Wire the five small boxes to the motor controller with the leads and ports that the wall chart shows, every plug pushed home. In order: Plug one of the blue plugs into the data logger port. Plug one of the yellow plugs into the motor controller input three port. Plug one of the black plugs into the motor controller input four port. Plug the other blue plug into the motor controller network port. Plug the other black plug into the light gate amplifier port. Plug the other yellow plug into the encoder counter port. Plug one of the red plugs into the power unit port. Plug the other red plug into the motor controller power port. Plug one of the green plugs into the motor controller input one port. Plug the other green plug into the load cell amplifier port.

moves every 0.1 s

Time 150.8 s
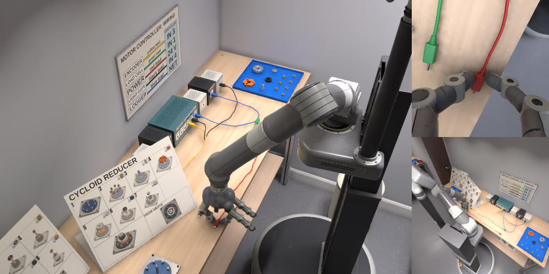C543 R511832498499600500599501486014t500480676i530625657m500517678r470625657e573687482

Rt500505500m500495500
Rt500503499m500495498r500499501
Rt500509496i500497503m500485493r500494505
Rt500516493i500493506m500475488r500493506
Rt500518492i500491508m500475487r500492506
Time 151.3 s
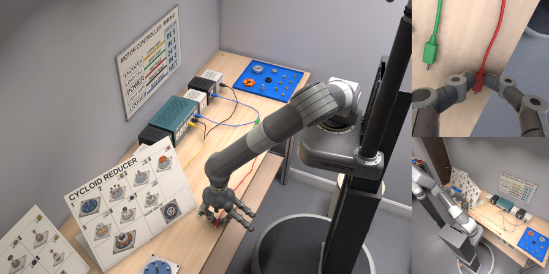C543 R511832498499600500599501486009t500482676i530622660m500514677r470620660e573687482

Ri500492506m500475488r500492506
Ri500492506r500492506
Ri500493505r500492505
Rr500492505
Rr500492505
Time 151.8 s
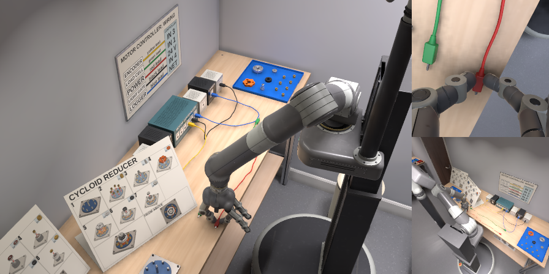C543 R511832498499600500599501486008t500482675i530606671m500514677r470607669e573688482

R501494502500501499500i500501499r500492505
R500482504499503499500r500492505
R497475510499507499500r500492504
R494478519498512497500
R491484525498516497500
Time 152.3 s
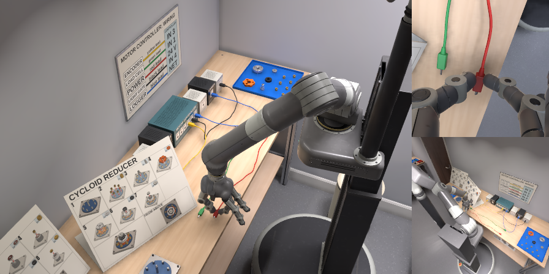C543 R509823503502600498596497472008t500482675i530603673m500514677r470597676e573682486

R490488527498518497500r500497501
R493490528498518497500
R495494530497518497500
R495497532497518497500
R495499532497518497500
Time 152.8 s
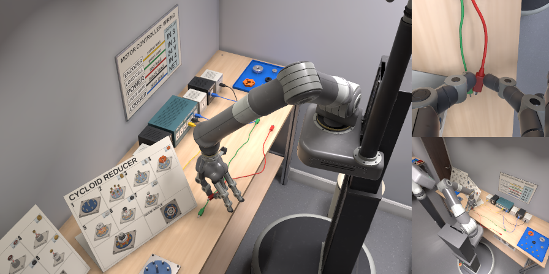C543 R506819520506599491580490441008t500482675i530603674m500514677r470594676e564679494

R495500532497518497500e480502516
R495500532497518498500e481502516
R495500533497517498500e481501519
R496500533496517499500e481500521
R496500532496518499500
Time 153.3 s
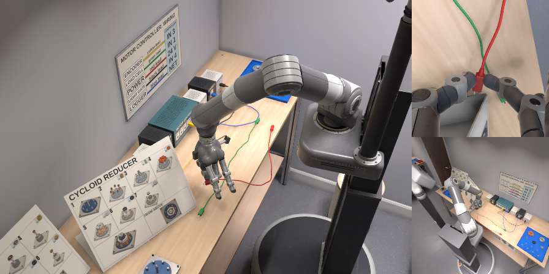C543 R504819537505598483555483418008t500482675i530603674m500514677r470594676e554680505

R496500532497518499500
R495501531497517499500
R494501531496518500500
R492501530496518500500
R490501529496518500500
